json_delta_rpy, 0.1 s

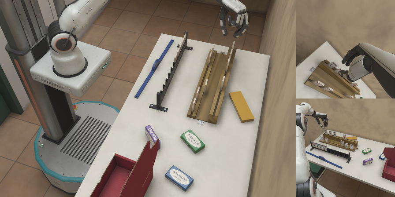R 717 423 183, 12 -33 -94, 99 14 8, 27, tips 21 42 177, 33 90 178, 9 91 178, -14 57 94, -30 55 84. Base. Camera 934 -836 1118, -31 58 -75, 89 45 -2

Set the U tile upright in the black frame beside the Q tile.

{"arm": {"position": {"x": 6.1, "y": 3.3, "z": -9.8}, "rotation": {"roll": -0.2, "pitch": 0.0, "yaw": -0.1}}}
